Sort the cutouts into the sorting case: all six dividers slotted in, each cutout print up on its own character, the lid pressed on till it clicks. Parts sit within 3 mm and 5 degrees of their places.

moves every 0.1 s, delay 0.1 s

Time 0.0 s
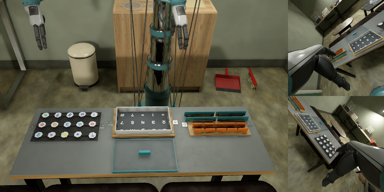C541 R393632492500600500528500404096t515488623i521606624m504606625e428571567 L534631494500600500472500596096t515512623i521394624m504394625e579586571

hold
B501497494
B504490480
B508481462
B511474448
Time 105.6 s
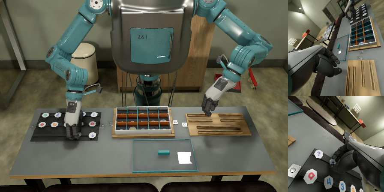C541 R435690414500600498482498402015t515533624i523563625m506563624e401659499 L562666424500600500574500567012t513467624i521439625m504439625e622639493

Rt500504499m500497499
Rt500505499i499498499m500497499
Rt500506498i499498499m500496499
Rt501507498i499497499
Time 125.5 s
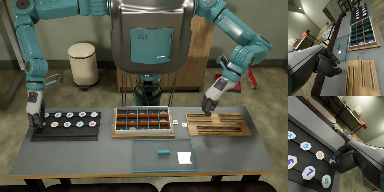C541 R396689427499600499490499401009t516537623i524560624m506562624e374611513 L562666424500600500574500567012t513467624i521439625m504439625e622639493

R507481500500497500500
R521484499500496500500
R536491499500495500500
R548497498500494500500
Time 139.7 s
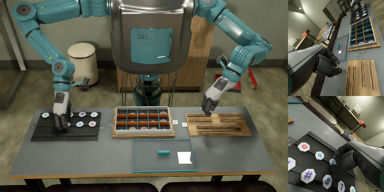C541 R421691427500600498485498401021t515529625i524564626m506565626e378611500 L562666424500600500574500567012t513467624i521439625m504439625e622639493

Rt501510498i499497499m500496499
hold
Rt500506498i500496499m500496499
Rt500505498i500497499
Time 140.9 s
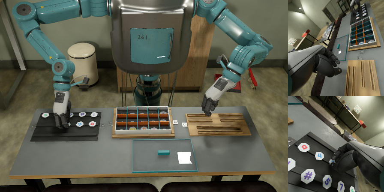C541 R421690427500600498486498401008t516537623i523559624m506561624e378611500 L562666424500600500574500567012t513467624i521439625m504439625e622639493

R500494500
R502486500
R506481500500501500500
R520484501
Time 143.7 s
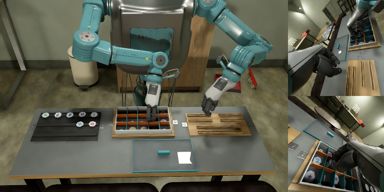C541 R509685435499600498475498403008t515537623i523559625m506561625e445618456 L562666424500600500574500567012t513467624i521439625m504439625e622639493

Rt500490500i500509500m500507500
Rt500486501i500511501m500509501
Rt500486502i501510501m500508501
Rt500493501i500504501
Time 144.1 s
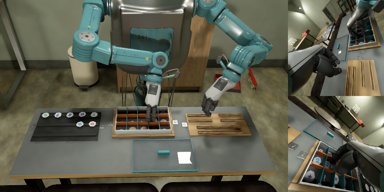C541 R509685435499600498475498403026t515527624i523568625m506568625e445618456 L562666424500600500574500567012t513467624i521439625m504439625e622639493

Ri500501500m500501500
hold
R495498500500499500500
R485495499500496500500
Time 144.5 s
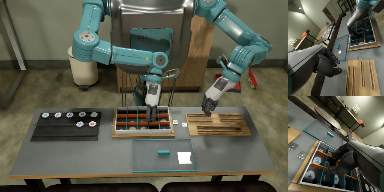C541 R509685435499600498475498403032t515523624i524570625m506571625e445618456 L562666424500600500574500567012t513467624i521439625m504439625e622639493

R473493497500494499500
R461495496500492499500e455488506
R453497495500491500500e446488511
R447499495501490500500e441488517
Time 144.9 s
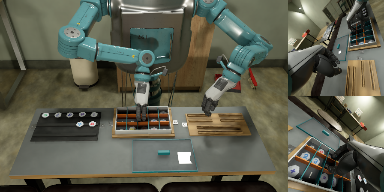C541 R496682433500600498484498401032t515523624i524570625m506571625e433615457 L562666424499600500574500567012t513467624i521439625m504439625e622639493

R445500495501489500500e438490524
R444500495500488500500e441489530
R444500495500489500500
R444500495500489500500
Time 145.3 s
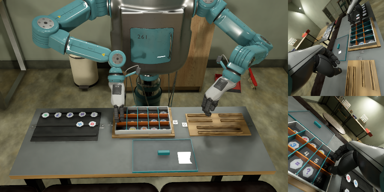C541 R473682431500600498500498400032t515523624i524570625m506571625e408611467 L562666424499600500574500567012t513467624i521439625m504439625e622639493

R444500495500489500500
R443499495500489500500e459493546
R444500495501489500500e466493545
R447500495500489500500e473495542
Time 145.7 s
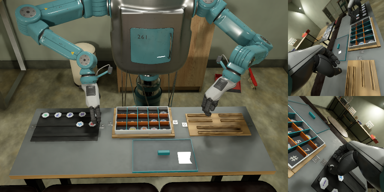C541 R450682429501600498516498401032t515523624i524570625m506571625e387608485 L562666424499600500574500567012t513467624i521439625m504439625e622639493

R457507496500491500500
R472517497500494500500
R486521498
R495518499500499501500
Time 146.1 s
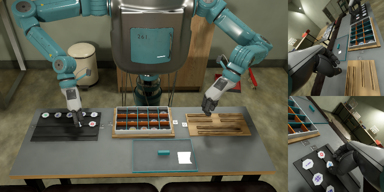C541 R434687428501600499528498404032t515523624i524570625m506571625e379608498 L562666424499600500574500567012t513467624i521439625m504439625e622639493

R499511500
hold
hold
hold
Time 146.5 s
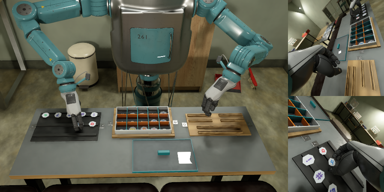C541 R434691428501600499528498404032t515523624i524570625m506571625e380610497 L562666424500600500574500567012t513467624i521439625m504439625e622639493

R501500500t500505500i500495500m500495500
hold
Rt500505500i500495500m500495500
Rt500505500i500495500m500495500
Ri500495500m500495500
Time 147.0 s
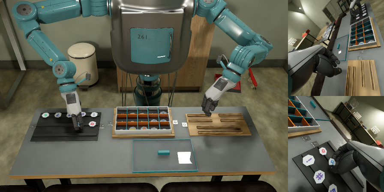C541 R434691428501600499528498404022t516528624i524565626m506565625e380610497 L562666424500600500574500567012t513467624i521439625m504439625e622639493

R500501501t500499500i500499500m500495500
Rm500495500
Rt500502500i500498500m501500500
Rt500510498i500494499m500499499
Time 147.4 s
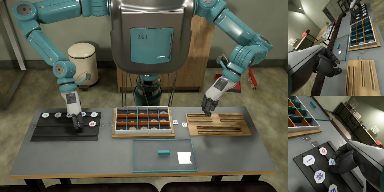C541 R434691428501600498528498404020t515527625i524564626m506560625e380610497 L562666424500600500574500567012t513467624i521439625m504439625e622639493

hold
Rm500498499
Rt501507498
Ri499496499m500498500
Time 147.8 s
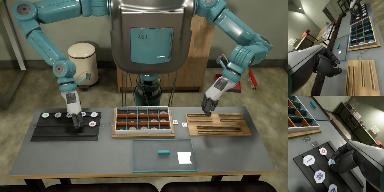C541 R434690428501600498528498404011t515534623i524561626m506560624e379610497 L562666424500600500574500567012t513467624i521439625m504439625e622639493

Rt501503500
Rt501504499i499497499m500498499
Rt501505499i499497499m500498499
Rt501506498i499497499m500497499
Rt501507498i500497499
hold
R500501500t501509497i499496499m499496498
R500500500
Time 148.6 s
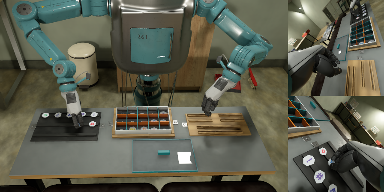C541 R434690428501600498528498404007t515536623i524557624m507559624e379610497 L562666424500600500574500567012t513467624i521439625m504439625e622639493

R500497500t501511497m499495498
R500494500500501500500
R501486499500503500500
R505481500500505500500
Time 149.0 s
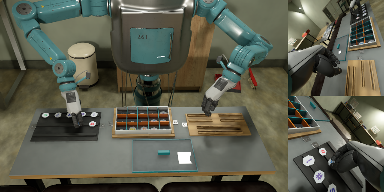C541 R434689428501600499527498404007t515536623i523558625m506558624e379609497 L562666424500600500574500567012t513467624i521439625m504439625e622639493

R520484502500506500500
R535491503500507500500e513497476
R546497504500509500500e522499464
R551499504500510500500e528502459
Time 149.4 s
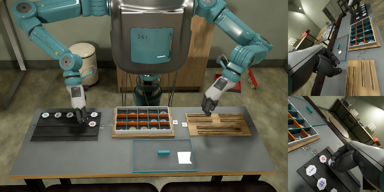C541 R442683429501600499519499402007t515536624i523558625m506559624e381608493 L562666424500600500574500567012t513467624i521439625m504439625e622639493

R553500505500510500500e536505456
R554501506500509500500e540506457
R554501505500509500500e546507459
R553501505500510500500e550508462
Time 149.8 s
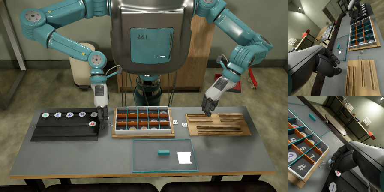C541 R463683431500600498505498400007t515536624i523558625m506559624e395609476 L562666424500600500574500567012t513467624i521439625m504439625e622639493

R552500505500510500500e553508467
R550500505500509500500e553508473
R544501505500507500500e549507480
R536503504500505500500
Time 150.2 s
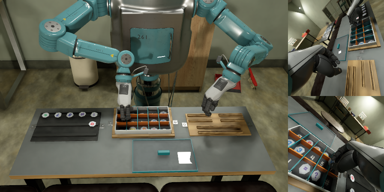C541 R485683433500600499491499400007t515536624i523558625m506559624e417612462 L562666424500600500574500567012t513467624i521439625m504439625e622639493

R525504502499503500500
R517505501
R509504501
hold
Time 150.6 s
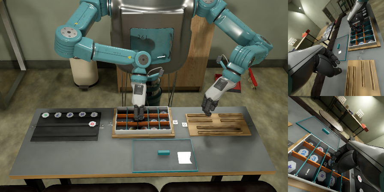C541 R497684434500600498486498401007t515536624i523558625m506559624e430616458 L562666424500600500574500567012t513467624i521439625m504439625e622639493

hold
hold
Rt501509496i500496498m500496498
Rt501500499i500503500m501502500
Rt500491501i501510501m501509501
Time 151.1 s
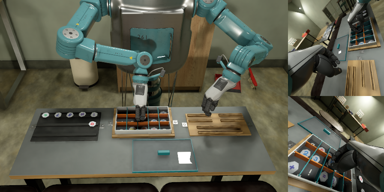C541 R498685434500600498486498401007t515536623i523558625m506559624e431616458 L562666424500600500574500567012t513467624i521439625m504439625e622639493

Rt500487501i501512501m501512501
Rt500487502
Rt500493501
hold
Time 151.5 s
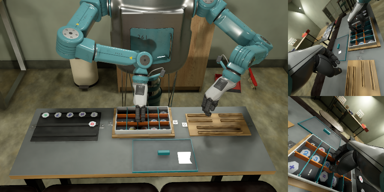C541 R498685434500600498486498401028t515526624i524569626m507569625e431616458 L562666424500600500574500567012t513467624i521439625m504439625e622639493

Ri499500500
hold
hold
R495498499501499500500
R485495498501496500500
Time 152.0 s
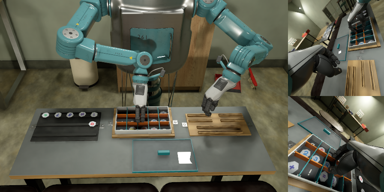C541 R497685434500600498486498401032t515523625i523570626m507571625e431616458 L562666424500600500574500567012t513467624i521439625m504439625e622639493

R473493497500493500500
R463495497500491500500e458487514
R455497496500490500500
R449498494500489500500
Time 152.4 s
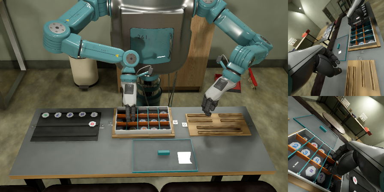C541 R485683433500600498497498400032t515523625i523570626m507571625e419613461 L562666424499600500574500567012t513467624i521439625m504439625e622639493

R445499494500488500500
R444500494500488500500e447489541
R446500495501488500500
R449501495501488500500
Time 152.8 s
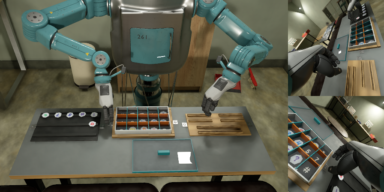C541 R462682430500600498514498401032t515523625i523570626m507571625e396609475 L562666424499600500574500567012t513467624i521439625m504439625e622639493

R458507495500490500500
R473517497500494500500
R487521499
R496518499500499500500
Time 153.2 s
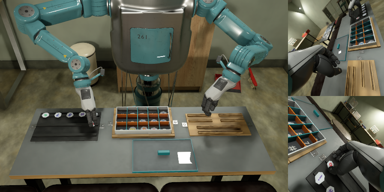C541 R447687429501600499526499403032t515523625i523570626m507571625e384609489 L562666424499600500574500567012t513467624i521439625m504439625e622639493

R500510500
R500504500
hold
hold
R501500500500501500500t500505500i500497500m500497500
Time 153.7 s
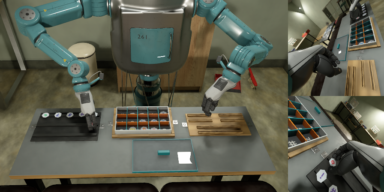C541 R447691429501600499526499404032t515523625i523570626m507571625e384611489 L562666424500600500574500567012t513467624i521439625m504439625e622639493

R501500499499502500500t500507500i500494500m500495500
Rt500507500m500495500
Rt500506500i500494500m500495500
Rt500501500i500499500m500499500
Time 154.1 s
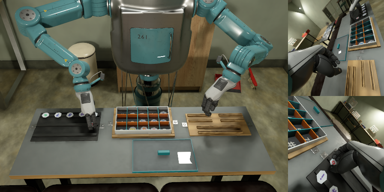C541 R447691428501600498525498403022t515528625i524565626m507566625e385611488 L562666424500600500574500567012t513467624i521439625m504439625e622639493

Rt501507498i500497499m499498499
Rm499498499
Rt501509498i500495499m500495499
Rt500507498
hold
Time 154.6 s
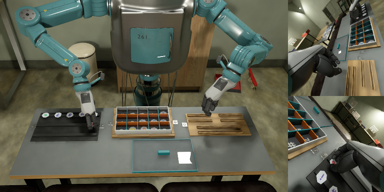C541 R447690428501600498525498403016t516533624i524563625m506564625e385611488 L562666424500600500574500567012t513467624i521439625m504439625e622639493

Rt500505499i499497499m500497499
Rt500505499i499497499
Rt500506498m500496498
Rt500507498i500497499
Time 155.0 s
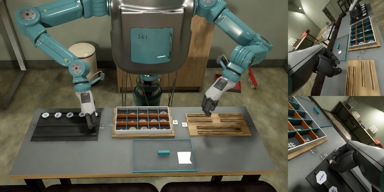C541 R447690428501600498525498403010t516536623i523559625m507563625e385611488 L562666424500600500574500567012t513467624i521439625m504439625e622639493

Rt501508497
Rt501509497i499496499m499495498
hold
Rt501511497i499495499m499494498
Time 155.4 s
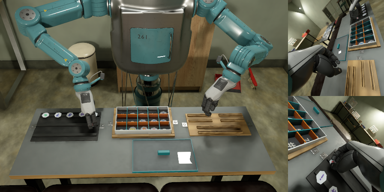C541 R447690428501600498525498403010t515536623i524559624m507563625e385611488 L562666424500600500574500567012t513467624i521439625m504439625e622639493

hold
R499501501
R499500501501500501500
R500498500
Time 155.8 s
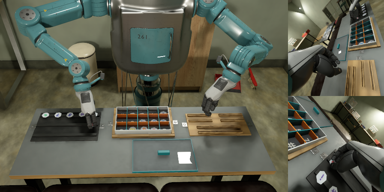C541 R447690428501600498525498403009t515537624i523559625m506563625e385611489 L562666424500600500574500567012t513467624i521439625m504439625e622639493

R500494500
R502486500500497500500e498489502
R505481500500494500500
R519484498500492500500
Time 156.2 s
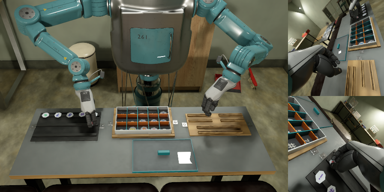C541 R447687429500600499526499403009t515537624i523559625m506563625e384609489 L562666424500600500574500567012t513467624i521439625m504439625e622639493

R534491497500491500500
R545497497500489500500
R550500497500488500500e529499468
R552500497500488500500e533497467
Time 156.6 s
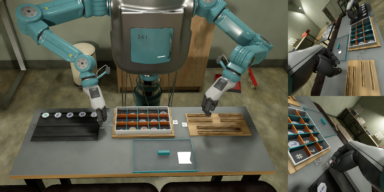C541 R460683428500600498539499408009t515537624i523559625m506563625e390607482 L562666424500600500574500567012t513467624i521439625m504439625e622639493

R553500496500488500500e535498469
R553500496500488499500e537501472
R553500497500488499500e538500475
R552500497500488500500e540500477
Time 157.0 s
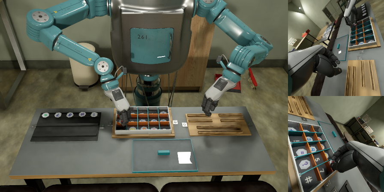C541 R482683426500600499554499416009t515537624i523559625m506563625e404606469 L562666424500600500574500567012t513467624i521439625m504439625e622639493

R552500497499488500500e542500479
R551500497499489499500e540500483
R549500497500489499500e541500486
R543501497500491499500e538501489
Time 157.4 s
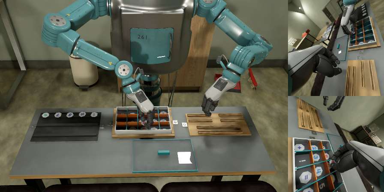C541 R504683425500600499568499426009t515537624i523559625m506563625e422606460 L562666424500600500574500567012t513467624i521439625m504439625e622639493

R535503498500493500500
R525504498
R516504499
R508504500
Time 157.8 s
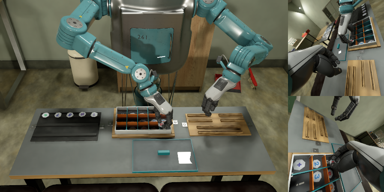C541 R519684424500600499575499434009t515537624i523559625m506563625e435606456 L562666424500600500574500567012t513467624i521439625m504439625e622639493

R502502499499500499500
hold
hold
hold
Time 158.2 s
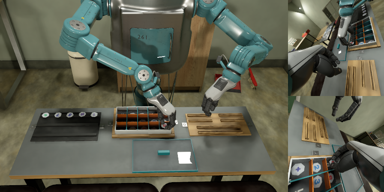C541 R521685424501600498575498434009t515537624i523559625m506563625e437608456 L562666424500600500574500567012t513467624i521439625m504439625e622639493

Rt501509497i499497499m500495498
R500500500t501500499i500503500m500500499
Rt500490500i500509500m500506500
Rt500487501i501511501m500508501
Rt499487501i500509500
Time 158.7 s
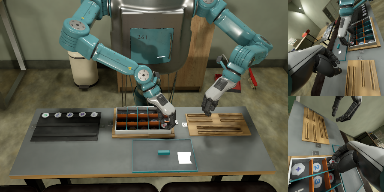C541 R521685424501600498575498434012t516535623i523562625m506564624e437608456 L562666424500600500574500567012t513467624i521439625m504439625e622639493

Rt500493501i500504500
hold
hold
R495498501500501500500
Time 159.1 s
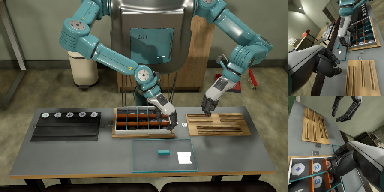C541 R521685424501600498575498434032t515523625i524570625m506571626e437608456 L562666424500600500574500567012t513467624i521439625m504439625e622639493

R486495502500502500500
R475494503500504500500t500501500
R465495505500505500500
R457497506500506500500e463494511
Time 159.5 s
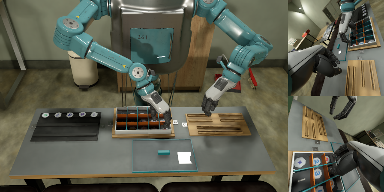C541 R514683425501600498572498431032t515523625i524570625m506571626e431607457 L562666424499600500574500567012t513467624i521439625m504439625e622639493

R451499506501507501500
R448500507501508501500
R447500507501508500500
R447500507500508500500
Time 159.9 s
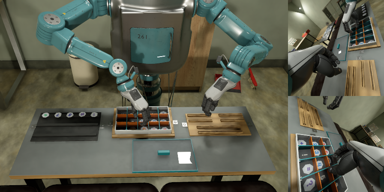C541 R493683428501600498565498424032t515523625i524570625m506571626e414605463 L562666424499600500574500567012t513467624i521439625m504439625e622639493

R448500507500508500500e461497527
R448501508501508500500
R448500507501508500500
R447500507500508501500
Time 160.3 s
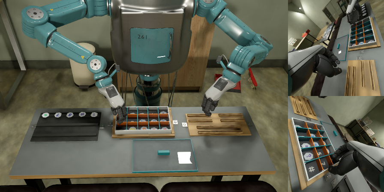C541 R471683431502600499555498417032t515524625i524570625m506571626e396605475 L562666424499600500574500567012t513467624i521439625m504439625e622639493

R447500507500508501500
R448500507500508501500
R448500507501507500500
R447500507501507500500
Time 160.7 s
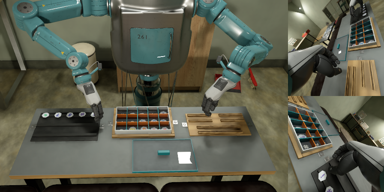C541 R449682433501600498545498411032t515524625i524570625m506571626e383606491 L562666424499600500574500567012t513467624i521439625m504439625e622639493

R447499507500508500500
R447500507500508501500
R447500507500508501500
R447500507500508500500
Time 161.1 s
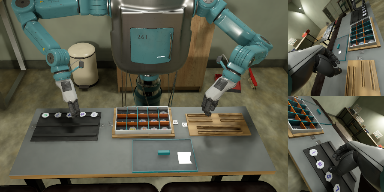C541 R426682436501600498535498406032t515524625i524570625m506571626e374609510 L562666424499600500574500567012t513467624i521439625m504439625e622639493

R447500507500508500500
R449501507501508500500
R451502506501508501500
R461508505500506501500
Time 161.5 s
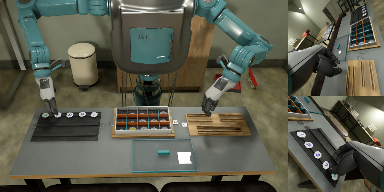C541 R405682439501600499524498403032t515524625i524570625m506571626e372612525 L562666424499600500574500567012t513467624i521439625m504439625e622639493

R476517503
R489520501500501500500
R497517500
R500510500
